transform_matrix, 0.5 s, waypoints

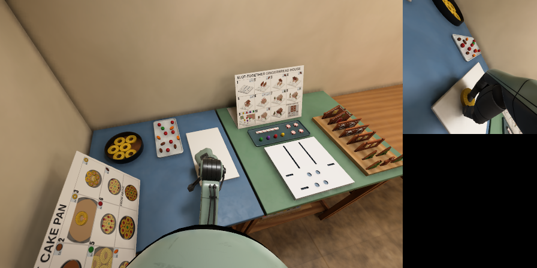R 554 1 30, 18 -31 -93, 87 49 1, 2, tips 20 42 148, 21 74 151, 8 53 88, -13 48 79. Base. Camera 109 6 766, 67 5 -74, 7 -100 0
matrix: -0.452 0.874 0.179 0.554 0.817 0.486 -0.309 0.001 -0.357 0.007 -0.934 0.030; gripper: 0.002; thumb: 0.020 0.042 0.148; index: 0.021 0.074 0.151; middle: 0.008 0.053 0.088; ring: -0.013 0.048 0.079
base: 0.000 0.000 0.000

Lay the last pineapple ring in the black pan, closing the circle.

matrix: -0.453 0.874 0.175 0.556 0.817 0.486 -0.310 0.008 -0.356 0.003 -0.934 0.049; gripper: 0.000; thumb: 0.020 0.050 0.146; index: 0.023 0.064 0.147; middle: 0.008 0.053 0.080; ring: -0.013 0.048 0.072
